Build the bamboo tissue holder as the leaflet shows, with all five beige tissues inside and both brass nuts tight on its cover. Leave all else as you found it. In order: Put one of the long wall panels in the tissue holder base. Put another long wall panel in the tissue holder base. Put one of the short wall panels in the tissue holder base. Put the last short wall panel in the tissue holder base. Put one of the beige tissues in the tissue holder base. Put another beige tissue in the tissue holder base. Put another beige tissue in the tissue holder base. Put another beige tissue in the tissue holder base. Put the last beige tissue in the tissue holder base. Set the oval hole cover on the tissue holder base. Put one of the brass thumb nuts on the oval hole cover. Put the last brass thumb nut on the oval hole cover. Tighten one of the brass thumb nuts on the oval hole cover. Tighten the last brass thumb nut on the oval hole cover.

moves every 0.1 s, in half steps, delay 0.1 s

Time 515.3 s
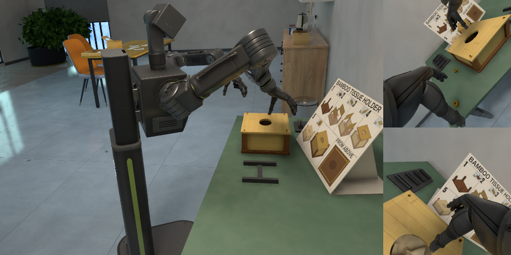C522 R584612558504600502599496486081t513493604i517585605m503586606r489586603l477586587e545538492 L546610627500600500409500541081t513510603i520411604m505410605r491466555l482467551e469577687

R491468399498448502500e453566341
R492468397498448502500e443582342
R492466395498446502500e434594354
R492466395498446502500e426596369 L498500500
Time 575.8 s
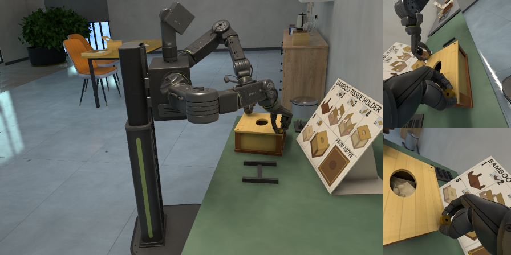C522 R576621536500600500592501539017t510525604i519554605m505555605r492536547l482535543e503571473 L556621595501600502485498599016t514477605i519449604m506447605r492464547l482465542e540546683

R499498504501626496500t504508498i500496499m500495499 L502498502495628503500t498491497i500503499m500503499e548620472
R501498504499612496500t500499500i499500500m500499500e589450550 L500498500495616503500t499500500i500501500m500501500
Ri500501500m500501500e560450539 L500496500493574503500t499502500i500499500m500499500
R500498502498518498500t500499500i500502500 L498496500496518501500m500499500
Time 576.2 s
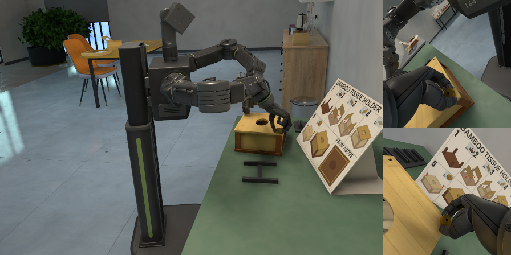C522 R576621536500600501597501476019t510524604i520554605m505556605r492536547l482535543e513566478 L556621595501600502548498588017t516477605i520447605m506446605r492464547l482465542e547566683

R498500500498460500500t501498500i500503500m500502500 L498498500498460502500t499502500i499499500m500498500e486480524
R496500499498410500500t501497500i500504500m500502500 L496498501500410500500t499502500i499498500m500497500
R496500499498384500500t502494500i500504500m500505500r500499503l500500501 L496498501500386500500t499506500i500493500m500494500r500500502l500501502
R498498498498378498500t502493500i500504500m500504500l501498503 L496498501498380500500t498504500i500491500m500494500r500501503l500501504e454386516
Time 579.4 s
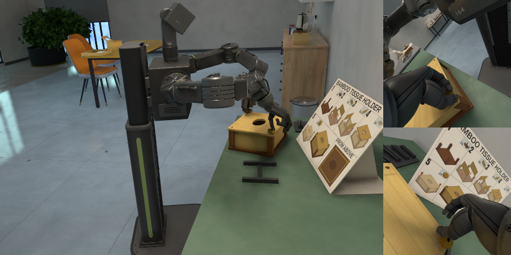C522 R576621537500600501594500467030t515518605i520560605m505560605r492534556l482533550e515564480 L556621596501600501557499582013t520474604i519451603m505447604r492466549l482467544e548570683

R496500499498410502500t499498500 L498498500500410500500t496502500i500497500m500497500
R496500497498384500500t498500500 L498498500500384498500t494507500i500493501m500495500r500500502l500500501e462422544
R498500498498374498500t497502500 L496498499498376498500t493508500i501492502m500495501l500499503
R499498494501376496500t494502500 L494498499496378499500t493508500i501492502r500499504l500500503
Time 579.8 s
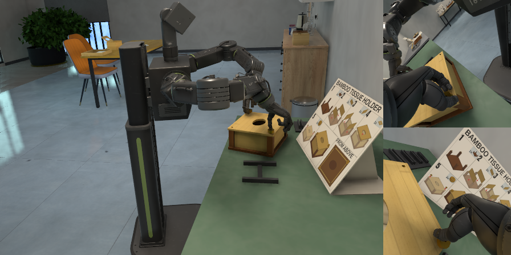C522 R576621537499600500600501498036t519513605i520562606m505562605r492534556l482533550e509566476 L556621596500600502527498596020t517477604i519447603m505443604r492467550l482467544e545565687

R501500492501376496500 L492498499496380501500t497503500m500497501e476428496
R504500489503376496500 L492498497496380501500i501495501r499499503l500500501e494468487
R506500489503370496500t487497501 L496500497496372499500t501499500r499500502l500500501e512492468
R506500491504362499500t483494501i500498500 L501500496496362497500i501500500m500501500r500500502l501500503
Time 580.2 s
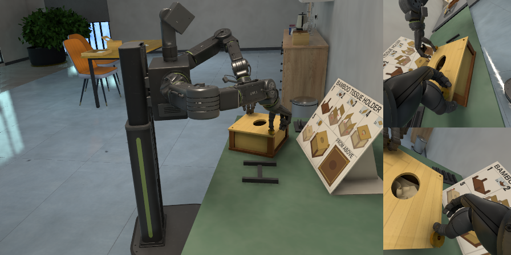C522 R576621537499600498580502560026t524524603i520562606m505562605r492534556l482533550e503570473 L555621596499600502463498593034t512484604i520439605m506435605r492466554l482467547e541552687

R501500494504356499500t492498502i500494500m500495500 L503500496497354495500t501495500i500505500m499501500e531474406
R501496504504352499500t500504500 L502500498499352496500m499501500e516430363
R500494510504364499500t503506500i501494500m500495500 L501498504499364496500i499505500m498500500l500500501e493404344
R498494510504384499500i501496500m500495500 L501498506501384496500t500497500i500505500e476400351
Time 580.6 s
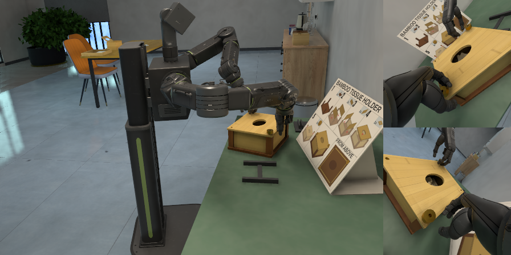C522 R577622535500600498519502598023t510522605i519557605m505558605r492534556l482533550e511569476 L555621595498600500410498544031t513480604i520442605m507432605r492466556l483467550e544548676

R497496508504418501500i500499500m500499500 L499498508503416496500t500497500i500504500m498501500e473426388
R497496506502452500500t501508498i499497499m500496499r500500498l500500499 L497498508503450496500m499501500e480458429
Rt502515496i499493498m500494498l501500498 Lt500497501e490482466
Rt502517494i499492497m500492497r500500497 Lt500501500i499503499
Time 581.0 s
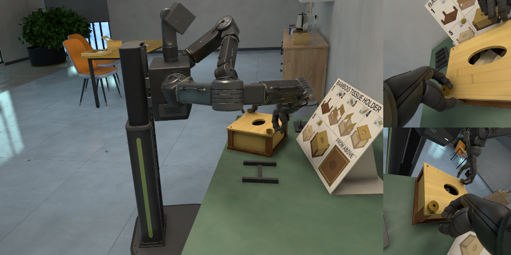C522 R577621536500600500467500595015t512526604i520552605m505555605r492534555l482533550e522567482 L556621595500600499400500494027t513477604i521445606m506429605r492466556l482467550e541536657

Rt499494502i501503501m500501501r500500501l500500501 Lt500496499i498505499m499504500r500500499l500500499
Lt501490497i498508498m499507499r500500497l500500498
Rt499488503m500504502 Lt501485495i498510497m499510498
L497500504m500508498l501500498
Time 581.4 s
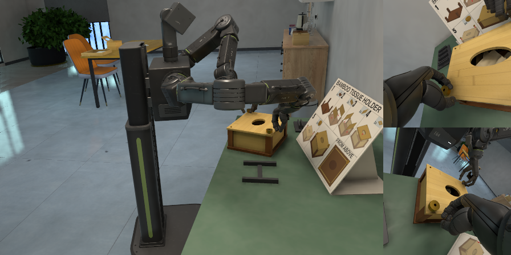C522 R577621536500600500464500593008t513531604i520551605m505552605r492534555l482533550e522567483 L556621595500600500400500490021t513473604i520448605m505431606r492466554l482467549e541535656

Lt501491497i499509497m500508498r500500498l501500498
Lt500494498r500500498
Lt500494498m500508498r500500498l500500498
Rt500497500i500503500m500503500 Li499502500m500507499
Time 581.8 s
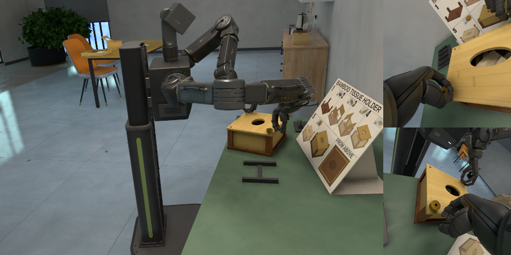C522 R577621536500600500464500593015t513526604i520553605m505553605r492534555l482533550e522567483 L556621595500600500400500490007t514464601i520455603m505434605r492466552l483467547e541535655

Rt500492500i500508500m500508500 Lt500498499i499500500m500503499l501500500
Rt500492500i500508500m500508500 Lt500501500i500499500m500499500r500500501l500500501
Ri500507500m500506500 Li500498500m500499500
Ri500505500 Lt500502500i501497500m500498500
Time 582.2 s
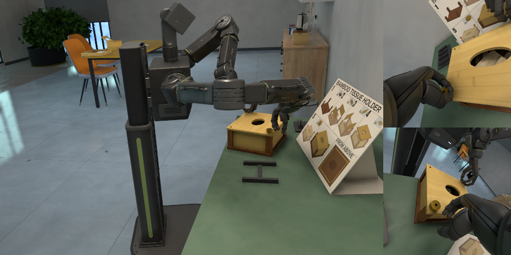C522 R577621536500600500464500593029t512519604i520559605m505560605r492534555l482533550e522567483 L556621595500600500400500490009t514465601i519455604m505433605r492466551l483467546e541535655

Lt500503500i500497500m500498500
Ri500501500 Lt500504500i501495500m500496500
Li500494501m500497500
Ri500499500 Lm500499500
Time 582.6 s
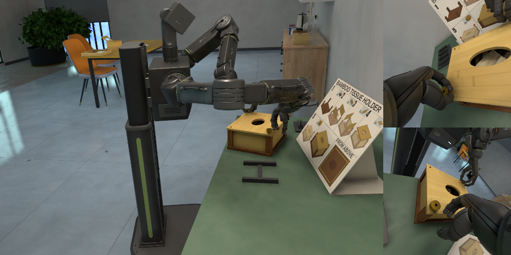C522 R577621536500600500464500593032t512517604i520563605m505562605r492534555l482533550e522567483 L556621595500600500400500490015t514469601i520452603m505430605r492466552l482467547e541535655

Li500496501m500502500
Lm500504500
Lm500505500
Lm500505500
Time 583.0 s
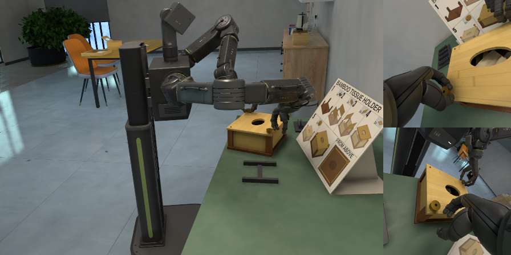C522 R577621536500600500464500593032t512517604i520562605m505562605r492534555l482533550e522567483 L556621595500600500401500490017t514470601i520447604m505432605r492466552l482467547e541535655

Ri500499500 Lm500504500
Li500501499m500504499
Lm500505499
hold
R498496502 L497496504i500501500m500505499
R496482501 L497482504m500506499e486480501
R491466503 L499466506e469460505
